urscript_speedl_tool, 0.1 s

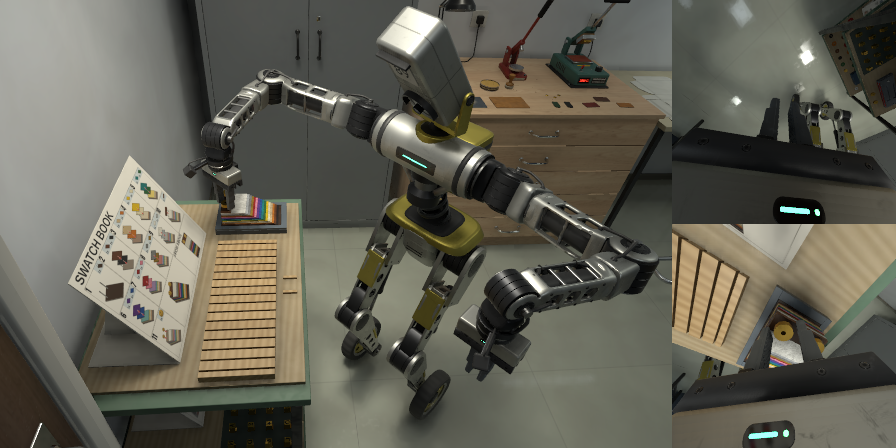R -268 809 1022, 0 100 0, -76 0 65, 35. L 294 737 468, 0 100 0, -72 0 70, 14. Base. Camera 915, 3 65 76, 100 -5 0

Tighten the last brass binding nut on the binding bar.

speedl(in_tool([0.000, 0.000, 0.000, 0.00, 0.00, 0.00]), a=5) # right
rq_move(175) # right
speedl(in_tool([0.000, 0.000, 0.000, 0.00, 0.00, 0.00]), a=5) # left
rq_move(223) # left
set_base([0.000, 0.000, 0.00])
